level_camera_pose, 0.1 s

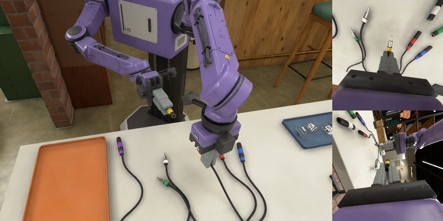R 8 434 488, 45 0 -90, 0 -100 0, 13. L 108 462 331, -1 100 -1, 89 1 45, 4. Camera 524, 1 67 74, 100 -1 0
R502609372545500410500400500013 L527615333499600499589501545004

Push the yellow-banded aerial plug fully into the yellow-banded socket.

R502609372545500410500400500000 L520608341499600500589501545000
